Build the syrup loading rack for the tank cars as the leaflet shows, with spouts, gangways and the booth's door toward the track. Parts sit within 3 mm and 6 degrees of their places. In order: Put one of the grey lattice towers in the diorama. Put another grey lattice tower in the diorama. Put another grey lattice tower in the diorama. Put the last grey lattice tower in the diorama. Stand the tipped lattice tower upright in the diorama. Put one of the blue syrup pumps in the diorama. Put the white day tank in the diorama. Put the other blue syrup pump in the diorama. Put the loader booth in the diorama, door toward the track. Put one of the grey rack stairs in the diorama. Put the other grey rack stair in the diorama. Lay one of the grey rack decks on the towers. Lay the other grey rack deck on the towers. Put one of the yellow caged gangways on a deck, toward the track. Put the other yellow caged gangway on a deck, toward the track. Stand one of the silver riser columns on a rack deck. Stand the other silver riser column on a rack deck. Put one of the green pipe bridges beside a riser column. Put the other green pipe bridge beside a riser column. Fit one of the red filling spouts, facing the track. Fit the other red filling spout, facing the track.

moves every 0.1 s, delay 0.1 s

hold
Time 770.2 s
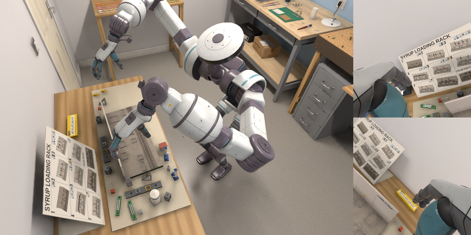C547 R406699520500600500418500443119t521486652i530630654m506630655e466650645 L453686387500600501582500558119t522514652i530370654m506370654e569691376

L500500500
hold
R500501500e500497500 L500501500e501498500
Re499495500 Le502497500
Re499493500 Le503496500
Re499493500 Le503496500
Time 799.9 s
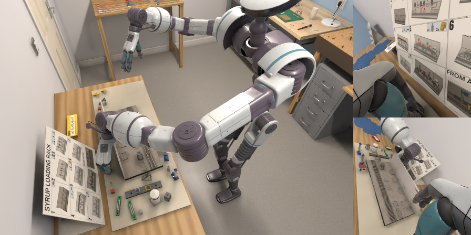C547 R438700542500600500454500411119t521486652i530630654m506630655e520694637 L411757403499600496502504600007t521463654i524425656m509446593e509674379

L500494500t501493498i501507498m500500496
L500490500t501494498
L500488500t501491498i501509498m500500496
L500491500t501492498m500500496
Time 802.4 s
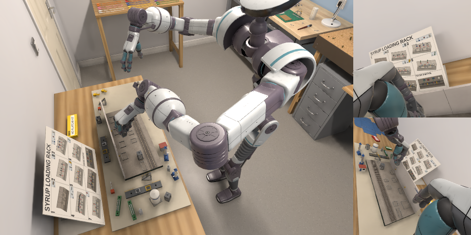C547 R438700542500600500454500411119t521486652i530630654m506630655e520694637 L433726438478598499574517564006t521462653i524426656m509445581e522654359

L513534521502515503500e508521494
L508536513502509502500e505521498
L504534506502505501500e503520500
L502532503t502492498e501519501
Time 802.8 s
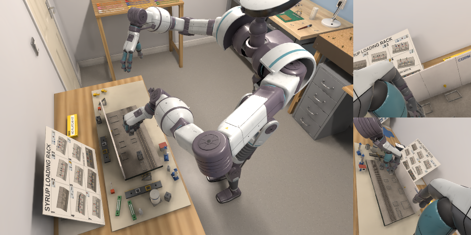C547 R438700542499600500454500411119t521486652i530630654m506630655e520694637 L438738447474596506586520547006t521462653i524426656m509445581e525661357

L500527501e501516502
L499518500
L500510500
hold
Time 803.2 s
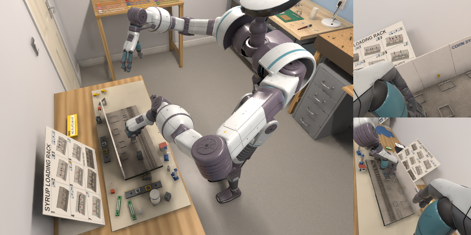C547 R438700542499600500454500411119t521486652i530630654m506630655e520694637 L439749448474596508587520545006t522462653i524426656m509445581e525667357

hold
hold
L500501500500501500500
L500503500
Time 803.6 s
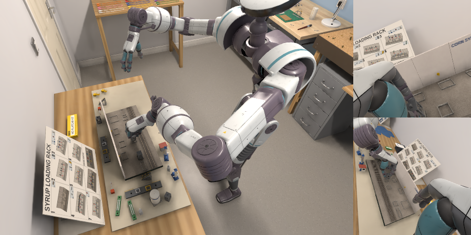C547 R438700542500600500454500411119t521486652i530630654m506630655e520694637 L439750448474596508587520545006t522462653i524426656m509445581e525668358

L500504500
L500505500
L500504500
L500503500
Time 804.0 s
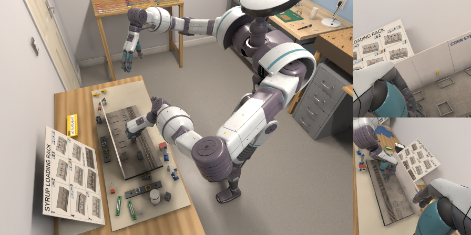C547 R438700542500600500454500411119t521486652i530630654m506630655e520694637 L439751448474596508587520545006t522462653i524426656m509445581e525669357

L501501499
L502501498
L503501498
L503500499
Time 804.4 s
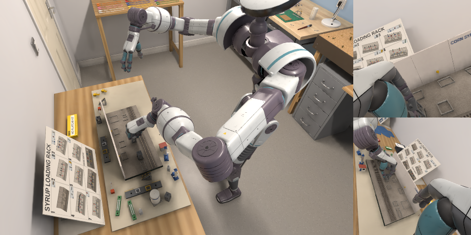C547 R438700542500600500454500411119t521486652i530630654m506630655e520694637 L439752448474596508587520545006t522462653i524426656m509445581e526669357

L499500501497500494500
L494501502495500488500e482485514
L490501505494500485500e476482520
L491502505494500485500e478485521
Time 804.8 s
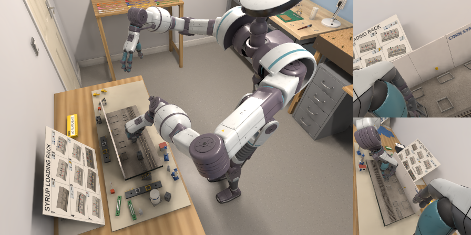C547 R438700542500600500454500411119t521486652i530630654m506630655e520694637 L439753448484599504589513544006t522462653i524426656m509445581e523667359

L494500504496500490500
hold
hold
hold
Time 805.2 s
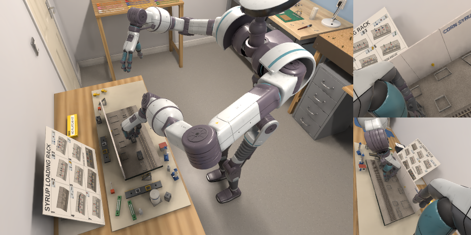C547 R438700542500600500454500411119t521486652i530630654m506630655e520694637 L437753449495600499590505543006t522462653i524426656m509445581e517663365

hold
Lt501496500i501504499
L500501500t500499500i500501500
L500501500t500501500i500499500
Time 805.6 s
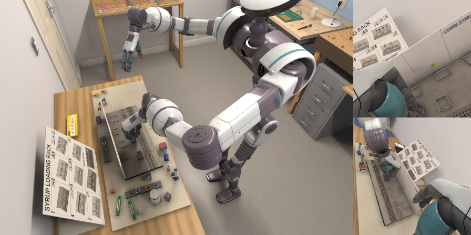C547 R438700542500600500454500411119t521486652i530630654m506630655e520694637 L437753449495600499590505543007t522463654i524426656m509445581e517663365

hold
Li500499500
Lt500501500i500498500
Lt500505499i499494499m500500501
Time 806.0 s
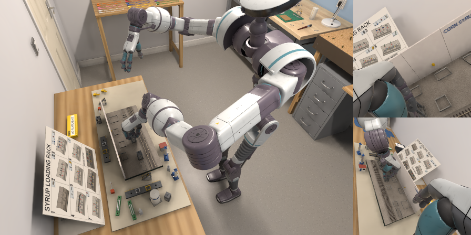C547 R438700542500600500454500411119t521486652i530630654m506630655e520694637 L437753449495600499590505543009t522464654i524424656m509445581e517663365

Lt500508499i499490499m500499504
Lt500509500i499490499m500499505
Lt500505500m499499505
Lt500501500m500502506
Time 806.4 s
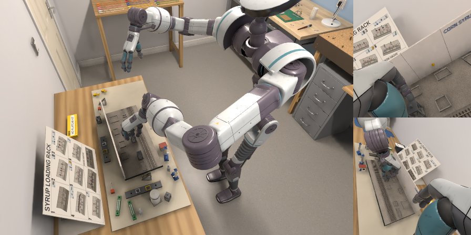C547 R438700542500600500454500411119t521486652i530630654m506630655e520694637 L437753449495600499590505543023t522472653i523414655m509444585e517663365

Lt500498500m500502505
Lm500501505
hold
hold
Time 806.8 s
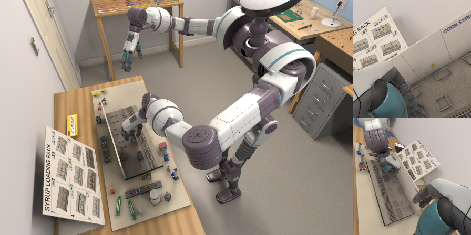C547 R438700542500600500454500411119t521486652i530630654m506630655e520694637 L437753449495600499590505543022t522471653i523413655m509446592e517663365

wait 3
L500495499
L501487498500499500500
L505480492500498500500
L512480484500496500500e510486487
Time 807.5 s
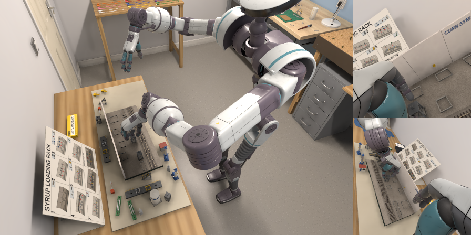C547 R438700542500600500454500411119t521486652i530630654m506630655e520694637 L437751449495600499590505544021t522471653i523413655m509446593e518662364

L519484473499493500500e516487481
L525489465500490499500e522492477
L529493458500488499500e528496473
L532496453500488499500e533496471
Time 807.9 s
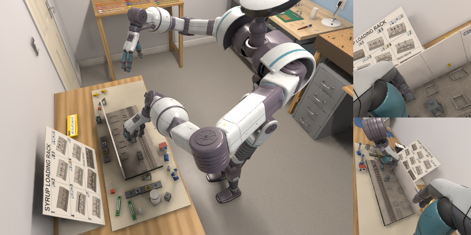C547 R438700542500600500454500411119t521486652i530630654m506630655e520694637 L444744439495600499586505552021t522471653i523413655m509446593e524658357

L534498451499487499500e535497471
L534499450499487499500e537498471
L534500450499487499500e538499473
L534502450500487499500e540499474
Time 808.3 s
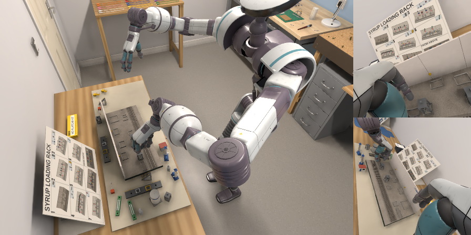C547 R438700542500600500454500411119t521486652i530630654m506630655e520694637 L457743420495600498575505566021t522471653i523413655m509446593e538657345

L534501450500486499500e542499476
L535502450500486499500e543500478
L534502451499487499500e543499480
L533503453499487499500e542499482
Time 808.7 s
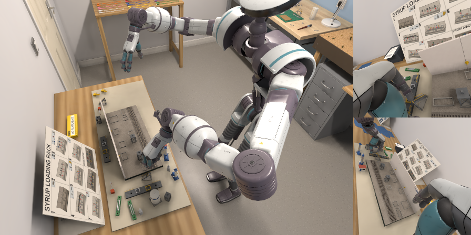C547 R438700542500600500454500411119t521486652i530630654m506630655e520694638 L470743399496600497562504579021t522471653i523413655m509446593e555657334

L531503456499488499500e541499484
L529503458500489499500e539500487
L526504462500490499500e536500489
L524504466499490500500e532500491
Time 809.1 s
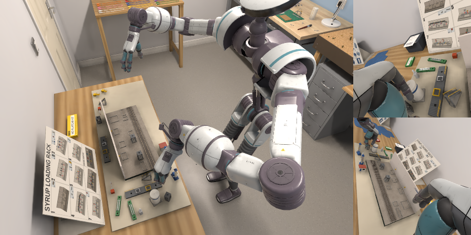C547 R438700542500600500454500411119t521486652i530630654m506630655e520694637 L482744381497600497548504588021t522471653i523413655m509446593e572656327

L520506471499492500500e526501494
L516511477500494500500e520503496
L511511484500496499500
L505506492
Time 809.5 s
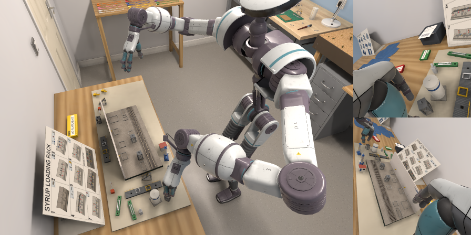C547 R438700542500600500454500411119t521486652i530630654m506630655e520694637 L491747369498600496538504593021t522471653i523413655m509446593e584657324

L501501498499499500500
hold
hold
L491504500
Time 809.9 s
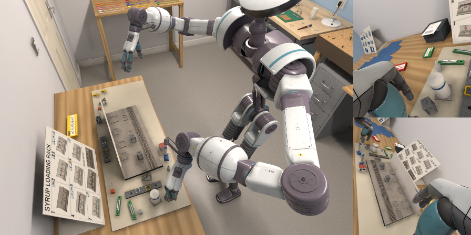C547 R438700542500600500454500411119t521486652i530630654m506630655e520694637 L492749366498600496536505593021t522471653i523413655m509446593e585657323

L483509499500499500500
L481514499
L486515499
L492514500
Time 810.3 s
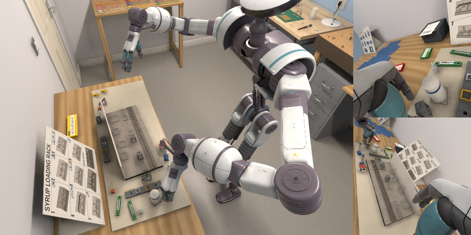C547 R438700542500600500454500411119t521486652i530630654m506630655e520694637 L487752366498600496535504594021t522471653i523413655m509446593e580659325

L497512500
L500508500
hold
hold
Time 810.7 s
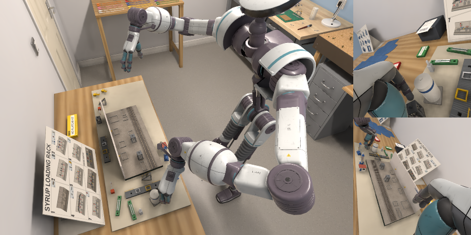C547 R438700542500600500454500411119t521486652i530630654m506630655e520694637 L485757366498600496535505594021t522471653i523413655m509446593e577661326

Lt500499500i500501500
L501500500501500499500t499495500i500504500e499496500
hold
Lt500496500i500504500
Lt500496500i500504500
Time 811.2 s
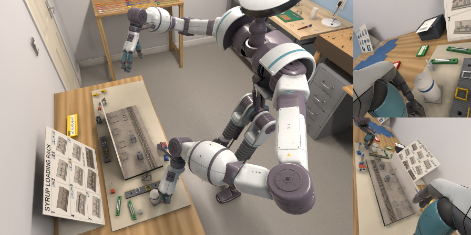C547 R438700542500600500454500411119t521486652i530630654m506630655e520694637 L485757366499600497535504594016t521467653i523416655m509446593e577660325

Lt500496500i500504500
Lt500496500i501505500
L500499500t500496500i501505500
L500497500t500496500i501505500
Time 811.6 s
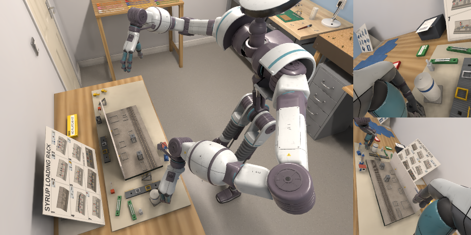C547 R438700542500600500454500411119t521486652i530630654m506630655e520694637 L485757366499600497535504594009t521463653i523420655m509446593e577660325

L500494500t500496500i500505500
L500490500t500498499i500502499
L500488500t501495498i501505498m500500496
L500491500i501505498
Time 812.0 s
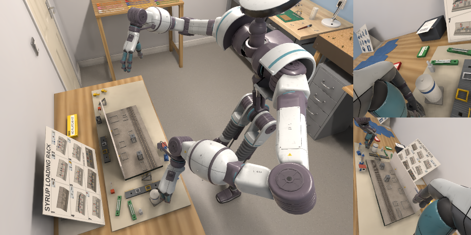C547 R438700542500600500454500411119t521486652i530630654m506630655e520694637 L485755366499600497535504594006t521461654i523423655m509446593e578660325

Lt501493499i501506499m500500496
Lt500494499m500500496
L499500500m500500496
Lm500500496
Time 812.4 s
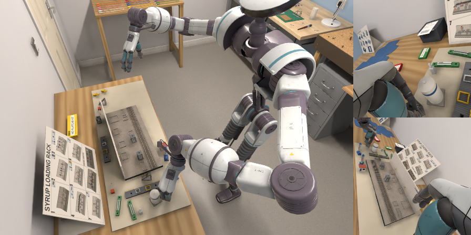C547 R438700542500600500454500411119t521486652i530630654m506630655e520694637 L485752366499600497535504594005t522460653i524424655m509445588e578659325

hold
L500498501m500500496
L499488503
L496477507500501501500
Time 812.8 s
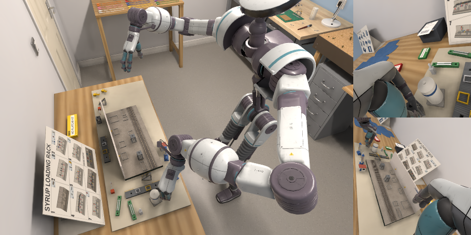C547 R438700542500600500454500411119t521486652i530630654m506630655e520694637 L485752366499600497535504594005t521460653i524424655m509445583e578659325

L490473518499504502500e491489502
L484477531499507502500e478490506
L476482543499510502500e466494510
L472487550499512503500e460498513
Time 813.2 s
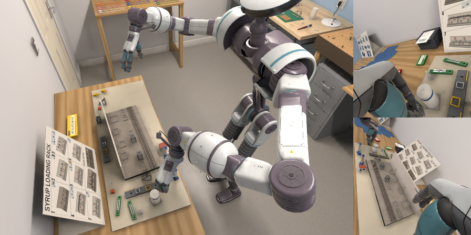C547 R438700542499600500454500411119t521486652i530630654m506630655e520694637 L482743373496600496539505592005t521460653i524424655m509445581e575655326

L470490553499513504500e457500516
L469491554499513504500e456500518
L469493554500513504500e456501521
L470495555500513504500e457501522
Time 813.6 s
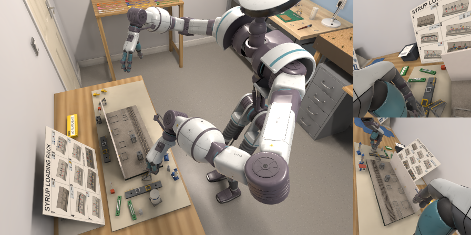C547 R438700542500600500454500411119t521486652i530630654m506630655e520694637 L470738394491600495554509584005t521460653i524424655m509445581e558655332

L470496555500513504500e459502524
L469496555500513505500e460503525
L469497555501513505500e462503526
L470499555501513504500e463504527
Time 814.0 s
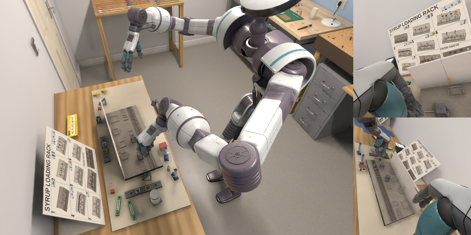C547 R438700542500600500454500411119t521486652i530630654m506630655e520694637 L458736417485599497568512573005t521460653i524424655m509445581e541655343

L470499554501513504500e465504528
L470500553501513505500e468504529
L472503550501512505500e471506528
L474504547501511504500e474507526
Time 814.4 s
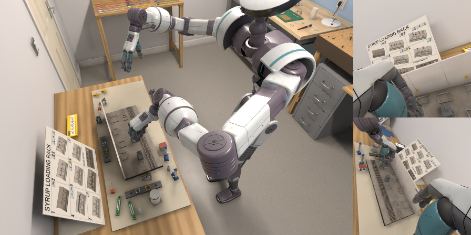C547 R438700542500600500454500411119t521486652i530630654m506630655e520694637 L446736439480598501579516560005t521460653i524424655m509445581e526657355

L477509542502510503500e478510524
R500500500 L479513536502509503500e482511521
L483518527501507503500e487513517
L489525518501505502500e492517513
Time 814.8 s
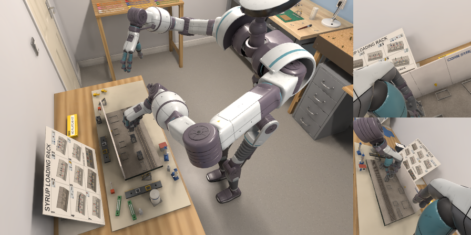C547 R438700542500600500454500411119t521486652i530630654m506630655e520694637 L436739457476597505586518548005t521460653i524424655m509445581e517660365

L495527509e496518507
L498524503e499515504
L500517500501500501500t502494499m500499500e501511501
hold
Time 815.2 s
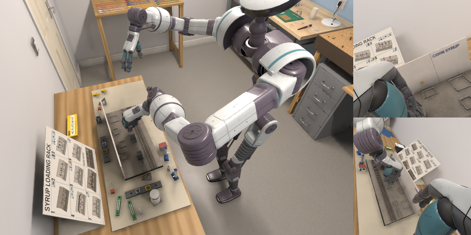C547 R438700542500600500454500411119t521486652i530630654m506630655e520694637 L434749463476597506588519544005t521460653i524424655m509445581e514666370

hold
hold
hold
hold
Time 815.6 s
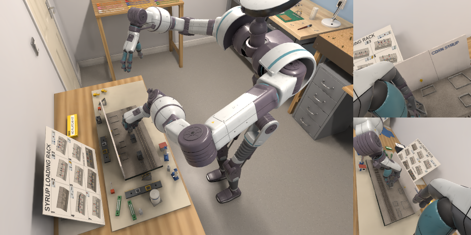C547 R438700542500600500454500411119t521486652i530630654m506630655e520694637 L433750463475596507587520544006t522460653i524424655m509444581e514667370

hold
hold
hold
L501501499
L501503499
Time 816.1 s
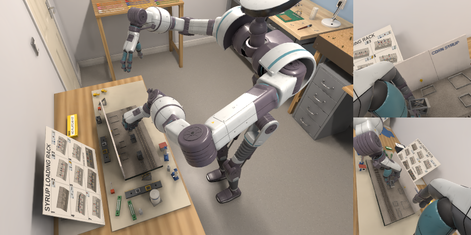C547 R438700542500600500454500411119t521486652i530630654m506630655e520694637 L433750462475596507587520545005t522460653i524424655m509444581e514667370

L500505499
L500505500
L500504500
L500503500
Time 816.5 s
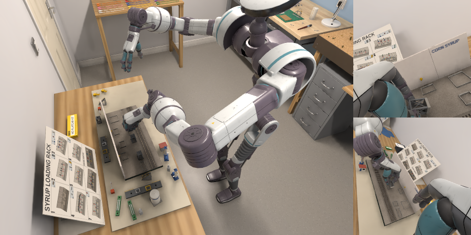C547 R438700542500600500454500411119t521486652i530630654m506630655e520694637 L434751462475596507587520545005t522460653i524424655m509444581e514668370

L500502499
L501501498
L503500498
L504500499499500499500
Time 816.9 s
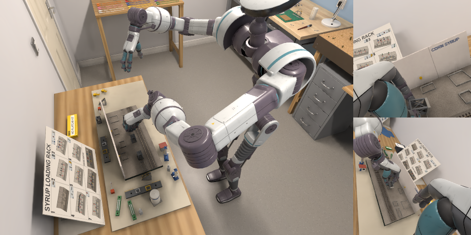C547 R438700542500600500454500411119t521486652i530630654m506630655e520694637 L434752462475596507587520545005t522460653i524424655m509444581e515669370

L500500501497500494500
L494500503495500488500t500495498e486486515
L490500505494500484500e482482521
L490501505494500485500e483485521
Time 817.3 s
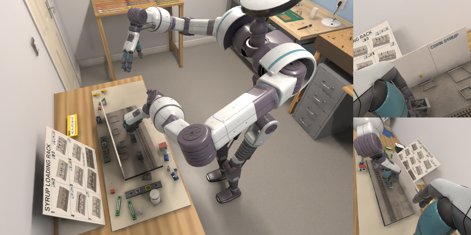C547 R438700542500600500454500411119t521486652i530630654m506630655e520694637 L434753462482598504589515544005t522460653i524424655m509444581e513667372

L494500503496500490500
L498500501
hold
hold
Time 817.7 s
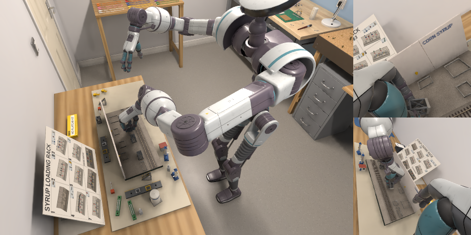C547 R438700543500600500454500411119t521486652i530630654m506630655e520694637 L432753463496600498590504543005t522460653i524424655m509444581e508663378

hold
Rm500499500
Ri497500500m500482500
Ri494500500m500450485
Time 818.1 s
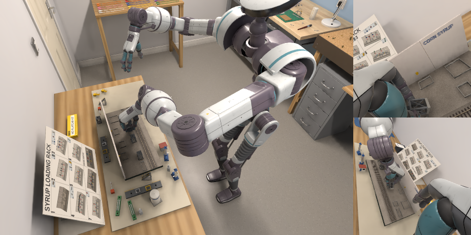C547 R438700542500600500454500411119t521486652i530630654m506630654e520694637 L432753463496600498590504543005t522460653i524424655m509444581e508663378

Ri493500499m502434457
Ri495500499m503448443
Rm503476457
hold
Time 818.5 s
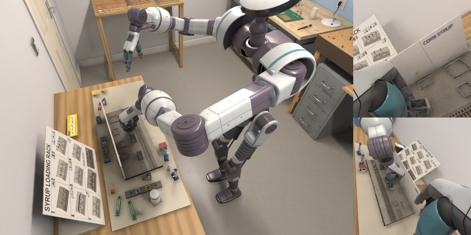C547 R438700542500600500454500411088t521486652i523629653m507561613e520694637 L432753463496600498590504543005t522460653i524424655m509444581e508663378

Rm500499494
hold
hold
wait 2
R497502496500505500500t500502501i499490502 L500501500t500497500i500504499
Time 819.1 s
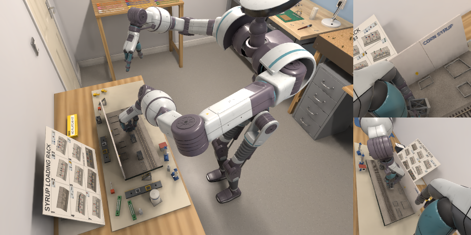C547 R438700542500600500454500411085t521486652i522629653m508555593e520694637 L432753463496600498590504543005t522460653i524424655m509444581e508663378

R493505492500511501500t500506501i499487502 Lt500499500i500501500
R490507487500516502500t500509501i500486501 Lt500501500i500499500
R487507484501519502500t500511501i500489500
R485508480501523502500t500511501i500490500 Lt500501500i500499500
